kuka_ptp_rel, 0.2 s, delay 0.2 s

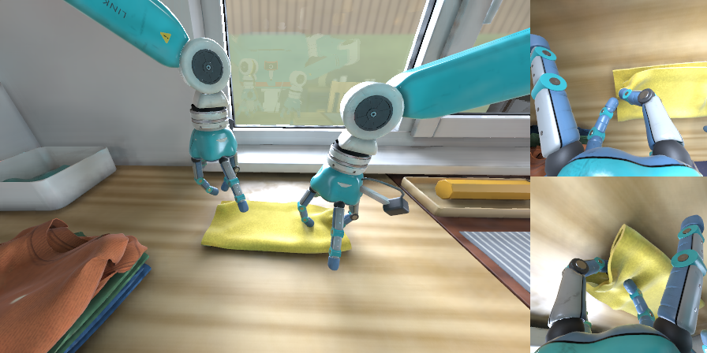R joints 76 40 -91 97 81 -60 -11, 436 -108 12, 1 15 -99, 9 99 15, 27, tips 0 -21 120, 92 0 112, 0 20 121, -91 0 113. L joints 100 28 -114 81 -70 54 10, 491 93 59, 0 0 -100, 60 -80 0, 6, tips 0 9 123, 96 0 109, 0 -10 123, -96 0 108. Torso joints 397. Base. Head 0 30. Camera 168 0 274, 87 0 -50, 0 -100 0

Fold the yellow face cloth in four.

R: PTP_REL {A1 -0.14, A2 0.09, A3 0.19, A4 0.21, A5 -0.10, A6 0.35, A7 0.05}
R: GRIP(56.1)
R: SET_thumb({thumb_x 0.0, thumb_y -8.5, thumb_z -0.7})
R: SET_middle({middle_x 0.0, middle_y -4.6, middle_z -0.8})
L: PTP_REL {A1 0.05, A2 -0.03, A3 0.00, A4 0.03, A5 -0.01, A6 0.02, A7 0.07}
L: GRIP(5.6)
